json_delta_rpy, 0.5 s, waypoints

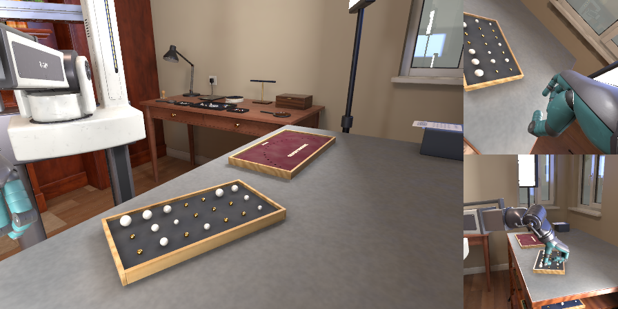R 635 -113 95, -9 0 -100, 86 51 -7, 16, tips 16 23 105, 17 72 105, 6 36 86, -8 31 77, -18 32 70. Camera 998 -50 282, -77 53 -34, 57 82 -2

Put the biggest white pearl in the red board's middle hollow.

{"arm": {"position": {"x": -45.6, "y": 95.6, "z": -42.6}, "rotation": {"roll": 1.3, "pitch": 2.2, "yaw": 12.5}, "grip": 0.19, "thumb": {"thumb_x": 0.0, "thumb_y": -0.7, "thumb_z": 0.0}, "index": {"index_x": -0.3, "index_y": 1.4, "index_z": 0.3}, "middle": {"middle_x": 0.4, "middle_y": 0.4, "middle_z": 0.7}, "ring": {"ring_x": -0.2, "ring_y": -0.3, "ring_z": 0.5}, "little": {"little_x": 0.7, "little_y": 0.4, "little_z": 0.7}}}
